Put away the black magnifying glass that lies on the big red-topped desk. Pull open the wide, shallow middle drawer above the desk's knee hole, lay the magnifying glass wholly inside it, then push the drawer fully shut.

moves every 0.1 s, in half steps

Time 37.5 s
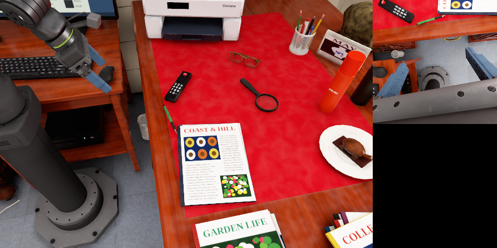C552 R445616384543589511533495406110

R500500500500500500460
R501508498504504501460
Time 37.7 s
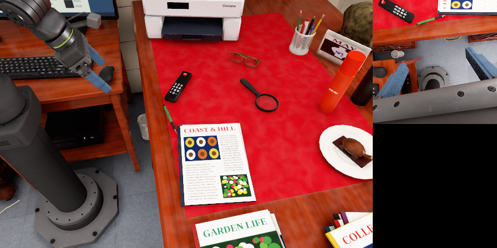C552 R445616384543589511533496406110

R502520493509508501460
R505538488515514500500
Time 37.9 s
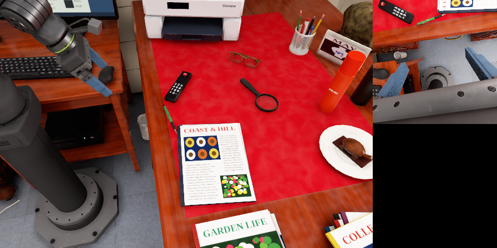C552 R446618383543589512530499405109

R508552485519522500460
R509562481523526501478
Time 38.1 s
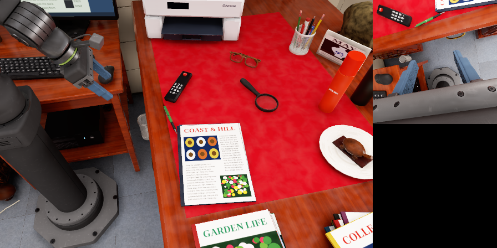C552 R447625382544588516521508402065

R509562481524528503500
R508566479524530503500
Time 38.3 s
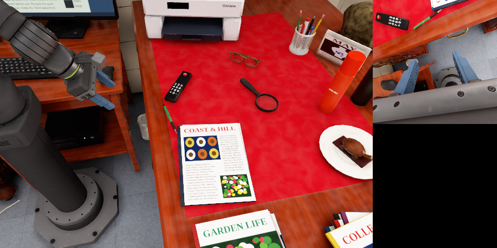C552 R448632379545587520510517402065

R508566479522530504500
R508566479522530504500
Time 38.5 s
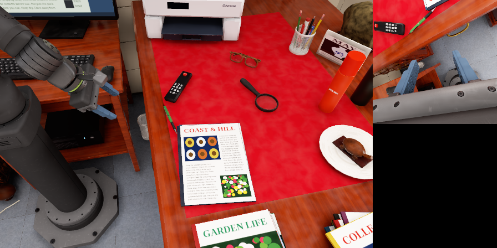C552 R449639377546586522499525403065

R508568479523530506500
R508568479523530508500
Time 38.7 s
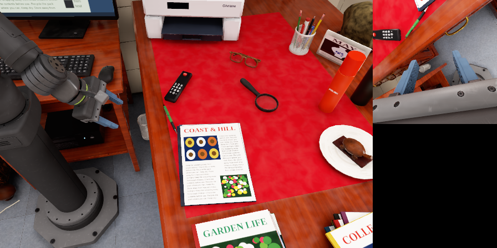C552 R449644375547585523490531406065

R508570479523530508500
R508566479525528507500
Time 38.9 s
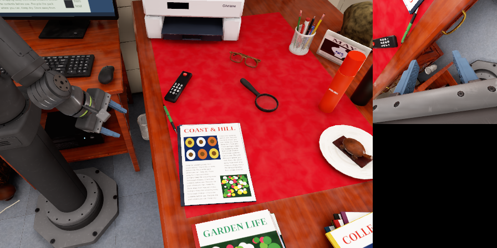C552 R450654372548584526476541412065

R508562479525528505500
R509558483526526503500
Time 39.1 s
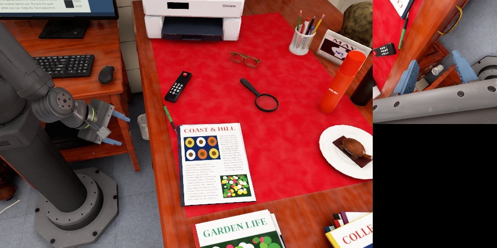C552 R451659371548583529469547418065

R510554484527524500500
R509554483529524499500
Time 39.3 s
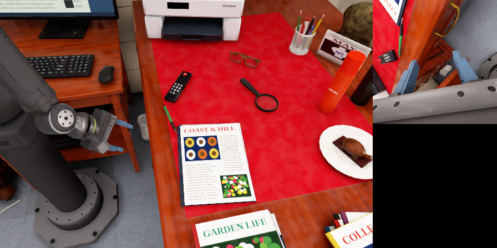C552 R452666368552579534460557428065

R509552483530524497500
R509552483530524495500
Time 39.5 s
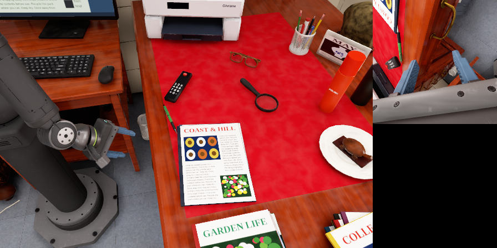C552 R453671367555575537456564437065

R510548484529522493500
R510546484531522491500
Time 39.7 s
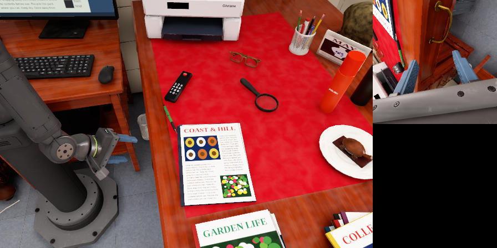C552 R454677365561568541452573451065

R510546484530522489500
R510546484528522487500
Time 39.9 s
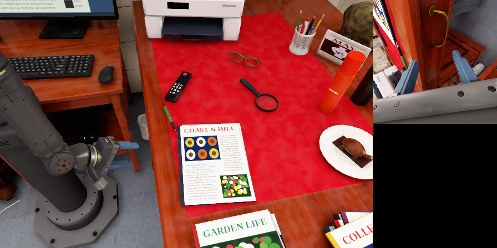C552 R456682363568560543452580463065

R511548482527524486500
R511546482525522486500
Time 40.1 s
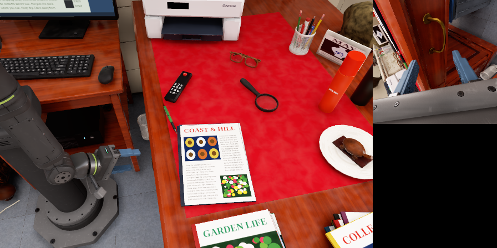C552 R456686362573554542453584473065

R511542482523522485500
R508534485519518486500
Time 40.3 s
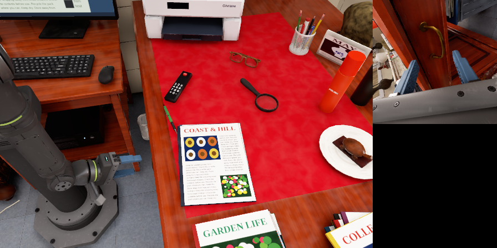C552 R458692359580544540457589487065

R505524488512514490500
R501512496505508494500
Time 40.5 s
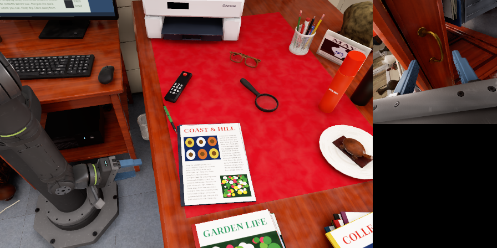C552 R458693358583541538459591491065

hold
R500500500
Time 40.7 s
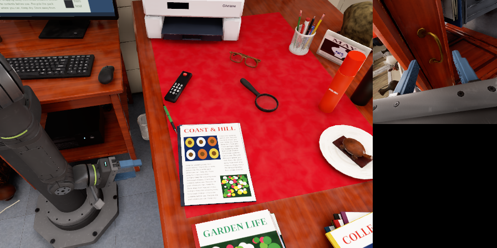C552 R458694358584540537460591492065

hold
R500500500500500500463
R509506508
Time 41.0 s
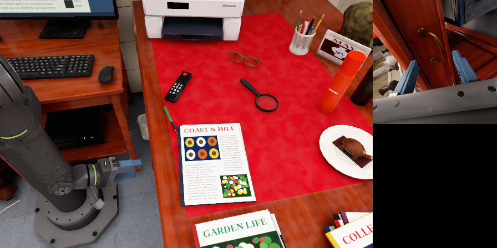C552 R458694358584540537460591492065

R522516518
R534524529
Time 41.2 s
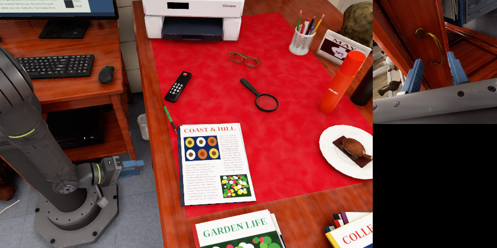C552 R462696361584540537460591492036

R542528533
R541526531
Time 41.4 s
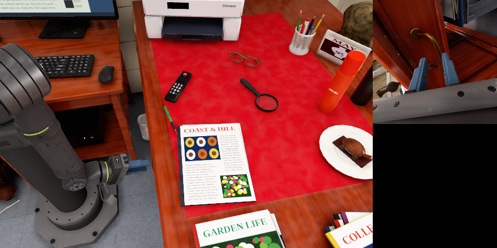C552 R466699364584540537460591492028

R536522522
R531518518
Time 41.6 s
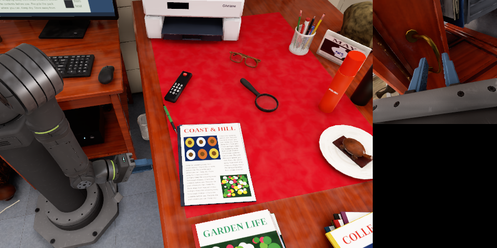C552 R470701367584540538460591492028

R527514515
R520510511
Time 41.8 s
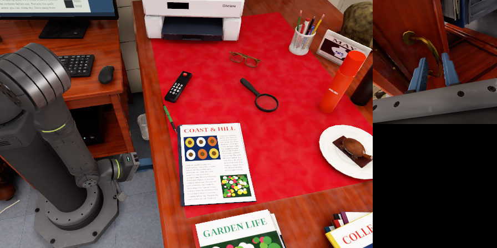C552 R472703368584540537460591492028

hold
hold
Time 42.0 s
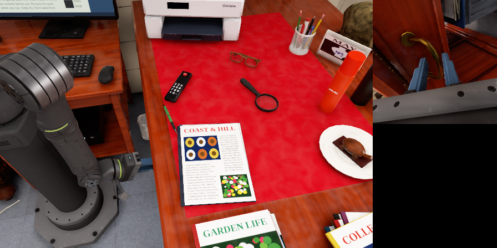C552 R473703369584540537460591492028

R500498500502500499472
hold
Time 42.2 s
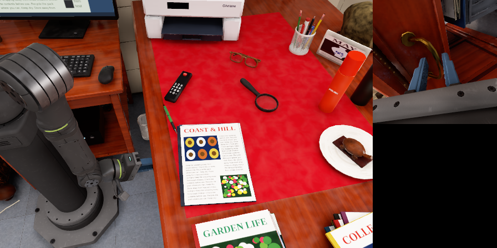C552 R473703369584539538460591493028

hold
hold
